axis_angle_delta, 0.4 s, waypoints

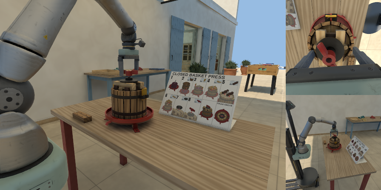R 571 125 278, 0 0 -100, -99 -10 0, 110. Base. Camera -27 -483 361, 74 63 -23, 65 -76 1

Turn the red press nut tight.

position: -6.7 -4.8 -0.3; rotation: 0.00 -0.01 1.00 23.1
base: 0.0 0.0 0.0
